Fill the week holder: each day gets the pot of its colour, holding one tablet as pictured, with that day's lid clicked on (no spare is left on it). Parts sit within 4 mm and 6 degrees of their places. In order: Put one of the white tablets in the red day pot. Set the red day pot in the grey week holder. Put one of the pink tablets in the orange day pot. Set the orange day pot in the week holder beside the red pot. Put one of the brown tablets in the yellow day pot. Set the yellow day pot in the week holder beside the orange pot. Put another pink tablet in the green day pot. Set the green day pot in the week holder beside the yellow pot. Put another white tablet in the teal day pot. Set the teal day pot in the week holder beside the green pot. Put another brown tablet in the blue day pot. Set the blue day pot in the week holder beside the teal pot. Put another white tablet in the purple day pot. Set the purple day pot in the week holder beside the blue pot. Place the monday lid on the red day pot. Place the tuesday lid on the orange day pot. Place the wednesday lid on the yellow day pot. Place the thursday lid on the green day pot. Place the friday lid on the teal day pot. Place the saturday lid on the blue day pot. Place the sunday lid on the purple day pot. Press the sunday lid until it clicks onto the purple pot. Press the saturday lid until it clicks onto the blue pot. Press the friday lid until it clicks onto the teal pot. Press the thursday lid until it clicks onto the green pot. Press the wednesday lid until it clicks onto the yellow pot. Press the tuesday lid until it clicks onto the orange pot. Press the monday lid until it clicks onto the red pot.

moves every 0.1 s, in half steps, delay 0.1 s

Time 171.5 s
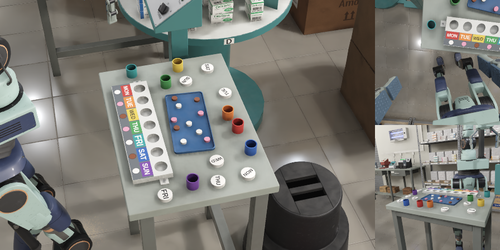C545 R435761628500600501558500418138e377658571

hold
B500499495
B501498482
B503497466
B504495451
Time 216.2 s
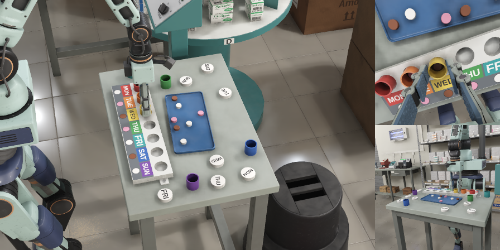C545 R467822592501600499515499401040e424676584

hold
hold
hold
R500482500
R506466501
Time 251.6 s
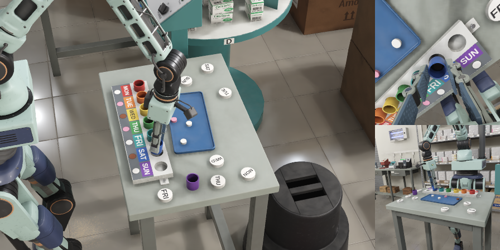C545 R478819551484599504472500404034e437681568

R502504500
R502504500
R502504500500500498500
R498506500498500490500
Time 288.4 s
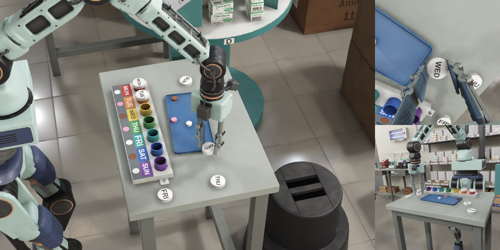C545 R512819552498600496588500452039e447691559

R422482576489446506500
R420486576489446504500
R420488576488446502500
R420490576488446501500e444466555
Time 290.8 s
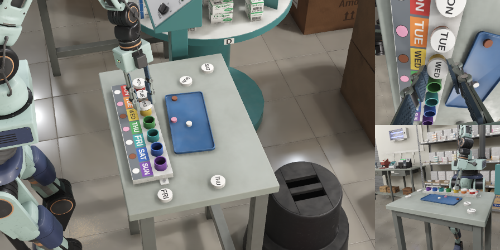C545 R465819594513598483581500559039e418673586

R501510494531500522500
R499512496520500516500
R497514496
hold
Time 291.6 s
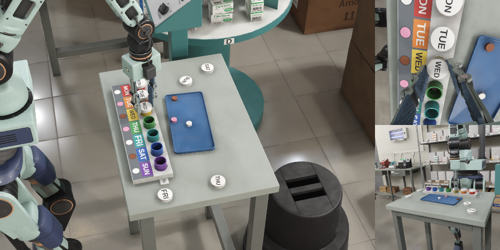C545 R466820592500600500581500559039e428674568

R502502500500500500510
R502502502500500500507
hold
R500500500
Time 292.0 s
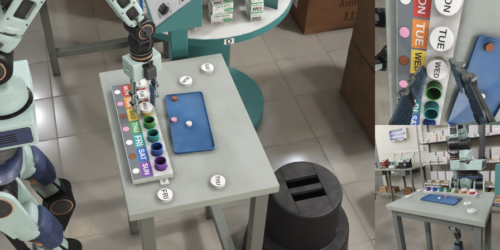C545 R467820593500600501581500559046e429675568

hold
hold
hold
R502482500500502500500
R507466492500506500500
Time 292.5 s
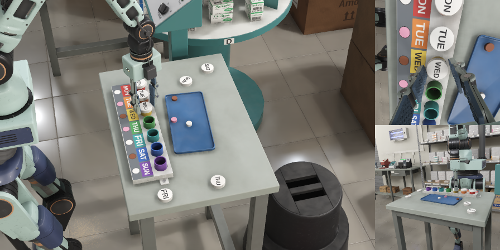C545 R467820592500600500581500559046e429675568

R524468466500516498500
R544480440500528500507
R559492422500536502500
R566498415500538500500
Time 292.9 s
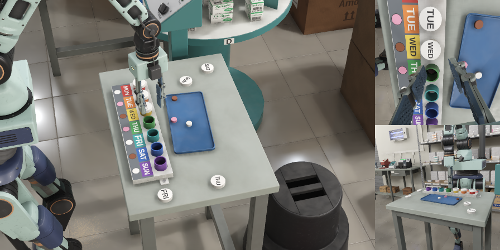C545 R474814584500600500589500546050e426672563

R569502412498540498500
R566506415498540500500
R567508412498540500500
R568508414500540498500
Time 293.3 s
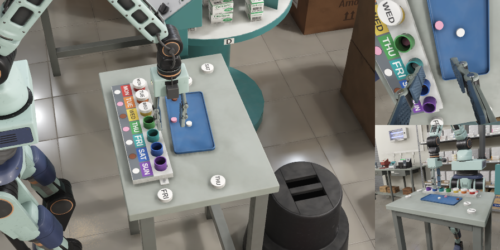C545 R488814565499600500598501518053e432677556

R566508415500540498500
R565512413498540498500
R566514415498538498500e539540480
R566516417500538498500e539546480
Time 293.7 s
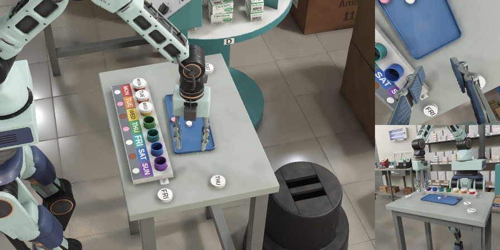C545 R503817546499600500599501487053e440684549

R566518417500538498500e539552473
R561522422498536498500
R543522444498528498500
R527520466500520498500
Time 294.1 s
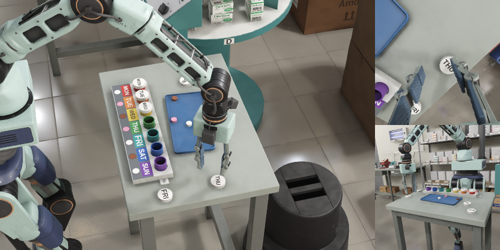C545 R517821529499600500592501461053e449695544

R513512483
R503504493498502498500
hold
R500500502
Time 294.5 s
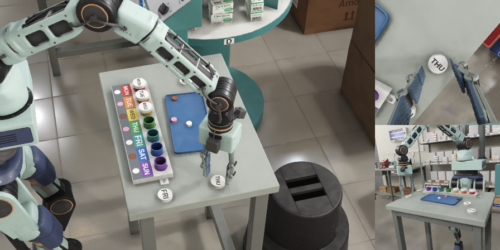C545 R519823525499600500589500455053e451700542

hold
R502510502
R502518502
R502524502
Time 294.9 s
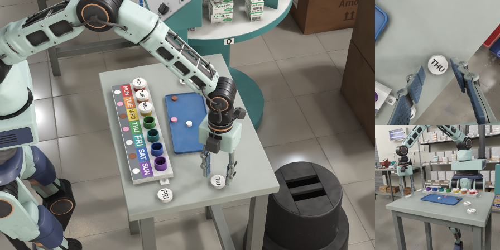C545 R519824526500600499589500455053e452700542

R500522500
R500512500
hold
R500500500500500500478
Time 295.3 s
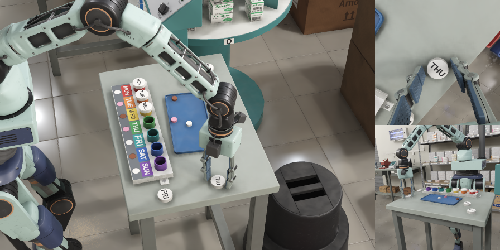C545 R520828526500600499589500455053e453702542

hold
hold
hold
hold
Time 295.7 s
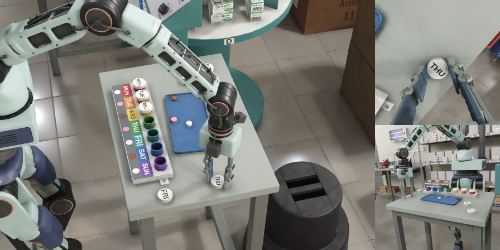C545 R520828526500600499589500455039e453703542

hold
hold
hold
R488488513498498500500
R476474530496498501500
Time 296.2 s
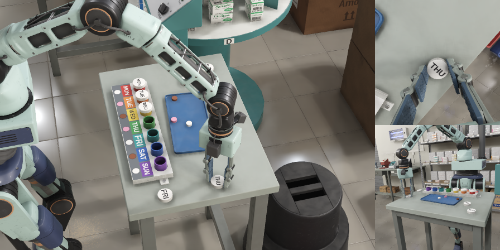C545 R519828526500600499589500455039e453703542

R458464552493496504500
R441466570491494506500
R435468579491494506500
R435472577489494506500
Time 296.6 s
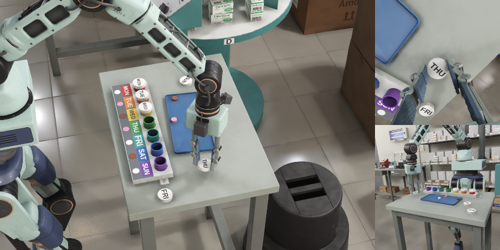C545 R509821538498600494591499459039e448693551

R435476579489494506500
R435478579489494506500
R431480580491494506500
R433482580491494506500
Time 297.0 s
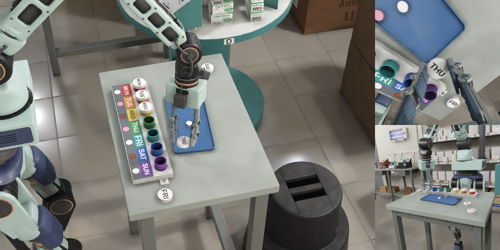C545 R494816555495599485593499463039e439683564

R433486580491494506500
R433490580489494504500
R436498577491494504500
R442504572491494504500
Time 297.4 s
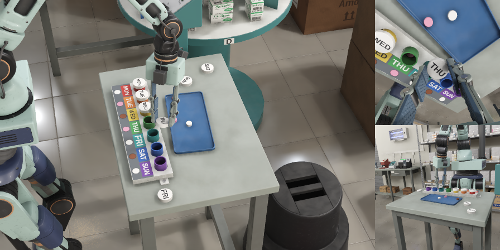C545 R479813572493597477595499468039e430678576

R458514552493496504500
R474520530
R488516513500498502500
hold
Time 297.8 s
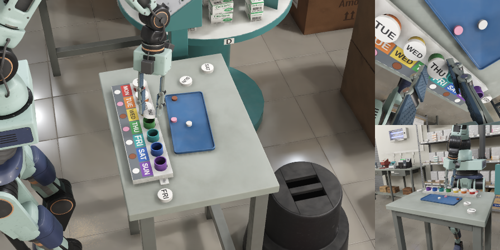C545 R471816582492596473595499470039e426678585

hold
hold
R500506500
R500512498498500500500
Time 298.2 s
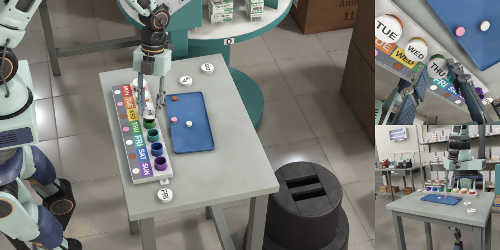C545 R471816582492596473596500471039e427678585

R499510494
R498504492
R496500493
R496500493502500500500
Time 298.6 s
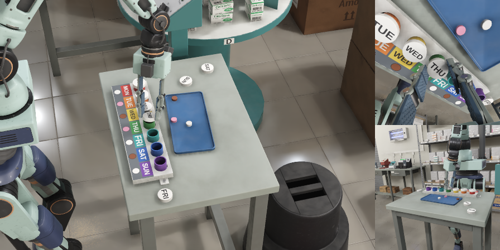C545 R471818581492596472596500471039e428679586

R496504493516500497500
R496506493531500491500
R496506493539500490500
R497508495537500490500
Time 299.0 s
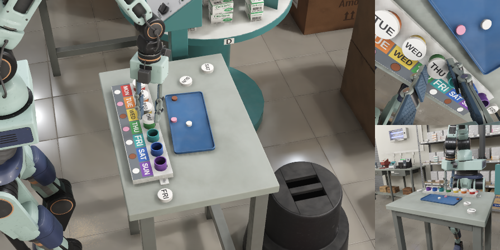C545 R470819580496599486596500471039e427676579

R497512496522500495500
R498512500
hold
R500504500500500500500
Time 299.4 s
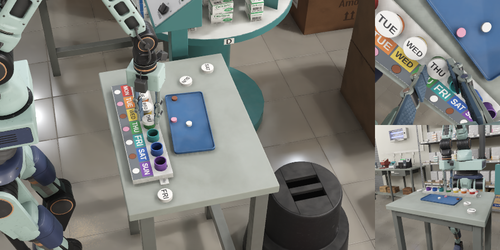C545 R470819579499600500596500471039e427674568

hold
hold
hold
hold
R502504500500500500510
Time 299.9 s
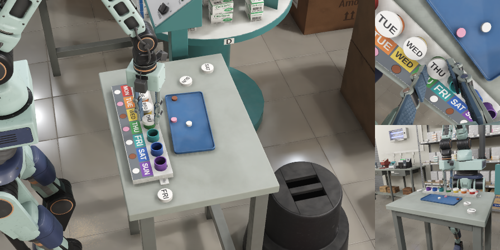C545 R470820579500600500596500471039e427674567

R502504500500500500507
hold
hold
hold
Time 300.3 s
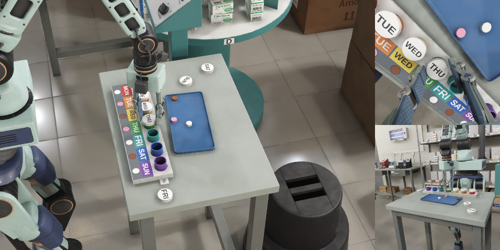C545 R470820579500600500596500471046e428674567

hold
R500480500
R501464494
R505466466
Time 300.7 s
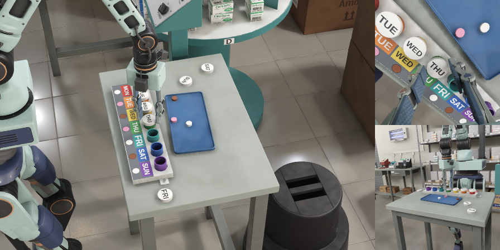C545 R470817579500600500596500471046e426673567

R511478436500500500507
R518488412
R518494402
R519500398e510506459
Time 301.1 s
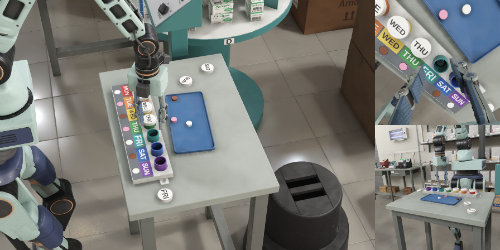C545 R473813564500600500596500471053e423670560

R520504400
R519506398
R519508396
R517514398
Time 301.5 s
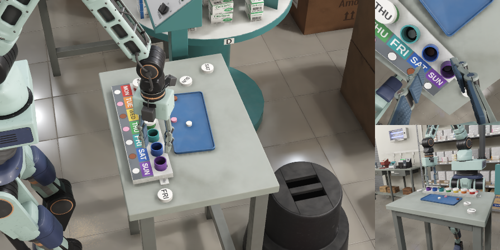C545 R478814542500600500596500471053e426672550

R520518400498500500500
R519524406
R515528417
R510530441
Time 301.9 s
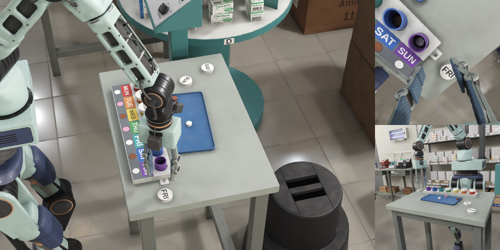C545 R482818521500600500596500471053e431678539

R505528466
R503518487
hold
R500500500500498500500
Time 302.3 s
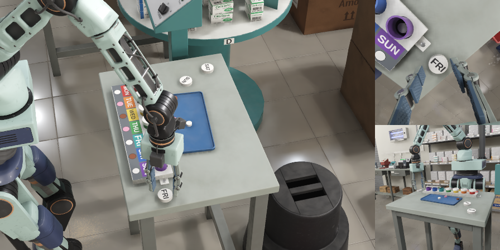C545 R483823514500600500596500471053e434682533

hold
hold
R502510500
R502520500
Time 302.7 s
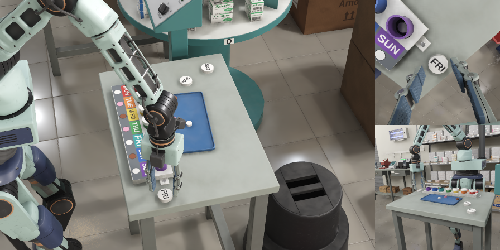C545 R483823514500600500596500472053e434682533

R502524500
R500520500
R498512500
R500506500
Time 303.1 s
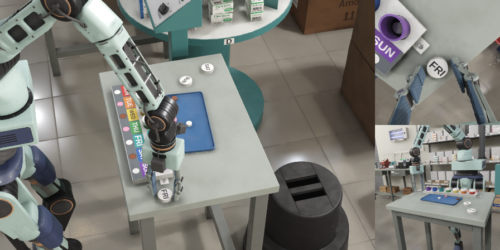C545 R484828514500600500596500472053e437685532

hold
hold
R500498500500500500478
hold
hold
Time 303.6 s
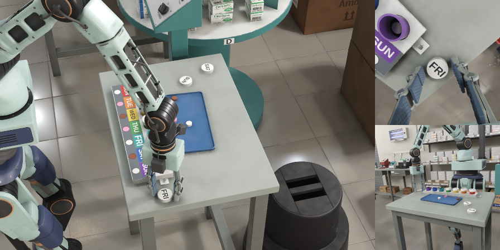C545 R484828514500600500596500472053e437686532

hold
hold
hold
hold
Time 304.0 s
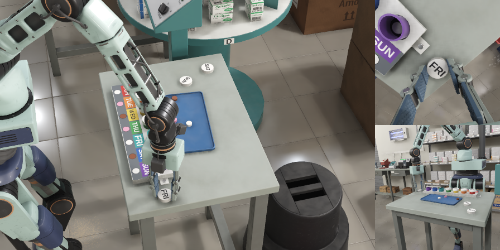C545 R484828514500600500596500472039e437685532

hold
R499480504496500501500
R499458515494502501500
R494442540490502502500
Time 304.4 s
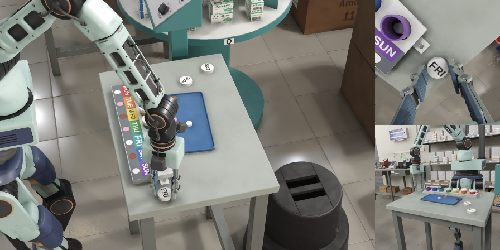C545 R484825515500600498596500472039e436684533

R491440563489500504500
R489450582487500505500
R484464591487502505500
R486478597487502505500
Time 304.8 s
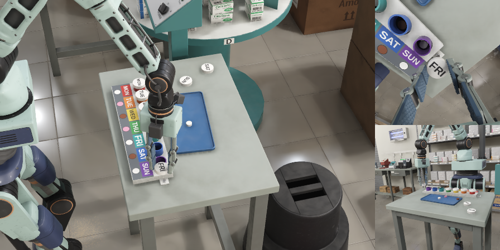C545 R481814529498599490596499471039e430676547

R485488601487500505500
R485496601487500505500
R486502599489502504500e498506576
R485510595489502504500
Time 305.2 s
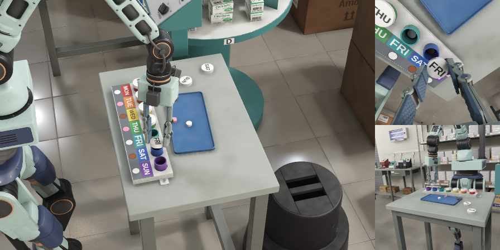C545 R477811551494598480596499470039e427673564

R488518586489500504500
R491522563492500502500
R496522538496500501500
R499512516
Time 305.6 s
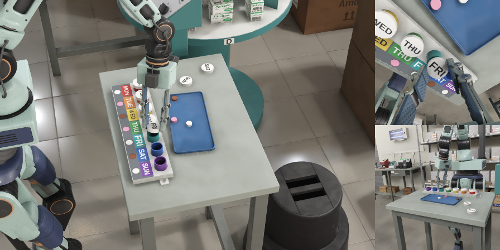C545 R475815567492596472595499470039e428677578

hold
hold
hold
R498508498
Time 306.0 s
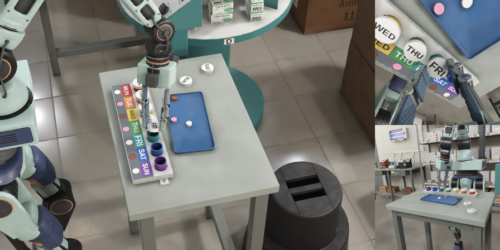C545 R475816568492596473595500470039e429678580

R495514497
R494510493
R496504491
R498500490
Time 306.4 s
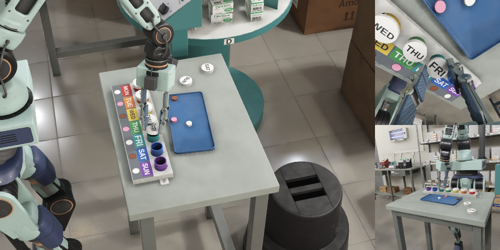C545 R474818567492596473595500470039e430679580

R498502492502500502500
R497504495516500497500
R497506495529500492500
R496506493538500488500
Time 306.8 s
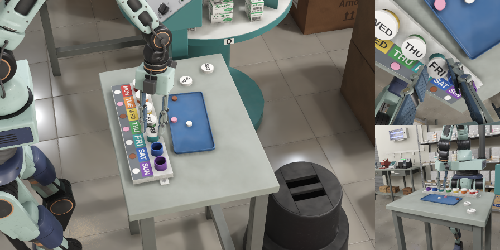C545 R473819566493598480595500470039e430678577

R497506495536500488500
R499506496523500493500
R500504498
hold
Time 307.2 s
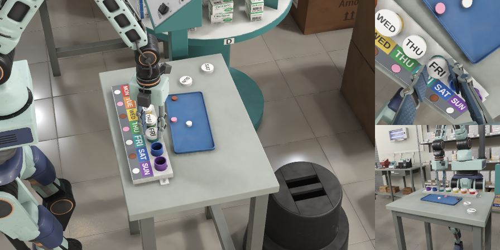C545 R473820565500600500595500470039e429674560

hold
hold
hold
R500504502500500500510
R500504502500500500507
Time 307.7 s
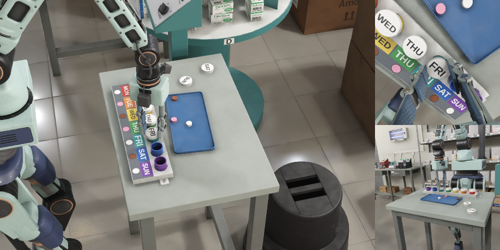C545 R473820565500600500595500470039e429674560

hold
hold
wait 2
R503484505
R510468516
